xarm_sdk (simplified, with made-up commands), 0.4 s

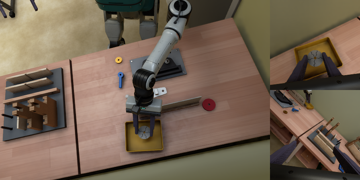R 333 -396 236, 71 44 -54, 69 -60 42, 128. L 778 252 71, 56 1 -83, 2 -100 0, 50. Base. Camera 867 346 867, -31 -19 -93, -17 97 -14
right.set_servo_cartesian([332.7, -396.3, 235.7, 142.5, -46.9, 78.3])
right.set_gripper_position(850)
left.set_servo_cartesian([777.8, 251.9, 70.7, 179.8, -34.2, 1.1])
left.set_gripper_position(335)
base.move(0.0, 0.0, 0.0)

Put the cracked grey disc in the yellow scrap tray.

left.set_servo_cartesian([777.7, 252.2, 33.7, 179.8, -34.2, 1.1])
left.set_gripper_position(271)
base.move(-0.2, 0.0, 0.0)
